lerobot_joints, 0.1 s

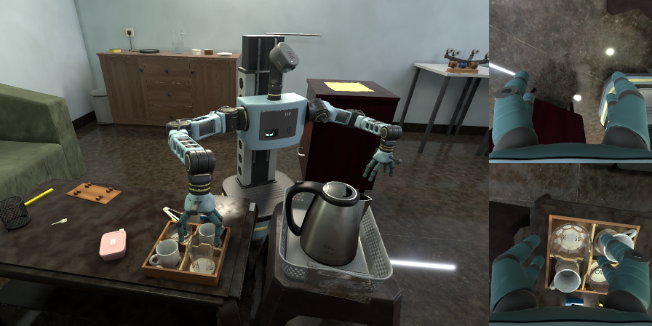R joints 97 64 -90 72 -97 83 -61, 570 -483 560, 24 -10 -97, -37 -93 0, 85, tips 18 -50 131, 19 51 131, -19 50 131, -19 -50 132. L joints -28 71 32 116 76 -99 106, 354 445 463, 0 0 -100, 0 -100 0, 112, tips 19 66 131, 19 -66 131, -19 -66 131, -19 66 131. Torso joints 233. Base. Camera 1157 -583 1117, -82 33 -47, 36 93 2
{"right_j1.pos": 96.6, "right_j2.pos": 64.4, "right_j3.pos": -89.8, "right_j4.pos": 71.6, "right_j5.pos": -96.7, "right_j6.pos": 83.4, "right_j7.pos": -61.1, "right_grip.pos": 76, "right_thumb_x.pos": 18.3, "right_thumb_y.pos": -50.4, "right_thumb_z.pos": 131.1, "right_index_x.pos": 18.6, "right_index_y.pos": 50.6, "right_index_z.pos": 131.2, "right_middle_x.pos": -18.6, "right_middle_y.pos": 50.0, "right_middle_z.pos": 131.4, "right_ring_x.pos": -18.6, "right_ring_y.pos": -49.8, "right_ring_z.pos": 131.5, "left_j1.pos": -28.2, "left_j2.pos": 70.8, "left_j3.pos": 31.7, "left_j4.pos": 116.5, "left_j5.pos": 75.7, "left_j6.pos": -99.2, "left_j7.pos": 105.5, "left_grip.pos": 100, "left_thumb_x.pos": 18.6, "left_thumb_y.pos": 66.1, "left_thumb_z.pos": 131.0, "left_index_x.pos": 18.6, "left_index_y.pos": -66.1, "left_index_z.pos": 131.0, "left_middle_x.pos": -18.6, "left_middle_y.pos": -66.1, "left_middle_z.pos": 131.0, "left_ring_x.pos": -18.6, "left_ring_y.pos": 66.1, "left_ring_z.pos": 131.0, "t1.pos": 233.1, "forward.pos": 0.0, "left.pos": 0.0, "turn_left.pos": 0.0}

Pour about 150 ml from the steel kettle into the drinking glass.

{"right_j1.pos": 100.2, "right_j2.pos": 64.3, "right_j3.pos": -94.8, "right_j4.pos": 71.5, "right_j5.pos": -94.7, "right_j6.pos": 82.3, "right_j7.pos": -61.0, "right_grip.pos": 76, "right_thumb_x.pos": 18.2, "right_thumb_y.pos": -50.1, "right_thumb_z.pos": 131.1, "right_index_x.pos": 18.6, "right_index_y.pos": 50.2, "right_index_z.pos": 131.3, "right_middle_x.pos": -18.6, "right_middle_y.pos": 50.9, "right_middle_z.pos": 131.2, "right_ring_x.pos": -18.6, "right_ring_y.pos": -50.1, "right_ring_z.pos": 131.5, "left_j1.pos": -28.1, "left_j2.pos": 70.8, "left_j3.pos": 31.9, "left_j4.pos": 116.5, "left_j5.pos": 75.8, "left_j6.pos": -99.5, "left_j7.pos": 105.6, "left_grip.pos": 100, "left_thumb_x.pos": 18.6, "left_thumb_y.pos": 66.1, "left_thumb_z.pos": 131.0, "left_index_x.pos": 18.6, "left_index_y.pos": -66.1, "left_index_z.pos": 131.0, "left_middle_x.pos": -18.6, "left_middle_y.pos": -66.1, "left_middle_z.pos": 131.0, "left_ring_x.pos": -18.6, "left_ring_y.pos": 66.2, "left_ring_z.pos": 131.0, "t1.pos": 231.4, "forward.pos": 0.0, "left.pos": -0.2, "turn_left.pos": 0.0}
